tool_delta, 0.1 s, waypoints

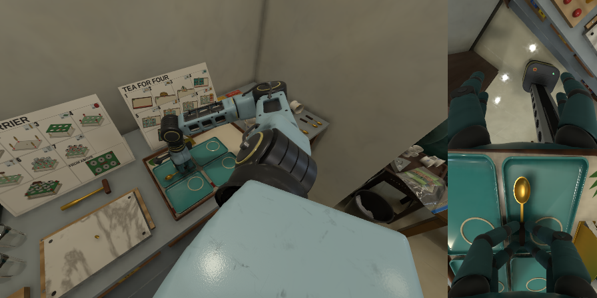R -167 561 390, -3 100 4, -62 -5 78, 6, tips 19 -11 131, 19 11 131, -19 11 131, -19 -12 131. L -402 368 -264, 0 100 0, 18 0 98, 112, tips 19 66 131, 19 -66 131, -19 -66 131, -19 66 131. Base. Head -67 49. Camera 1400, 0 75 66, 100 0 0

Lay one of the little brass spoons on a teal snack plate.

R500499510500501500494t500504499i500494498m500494497r500506498 L500499500 B500500500 E503500
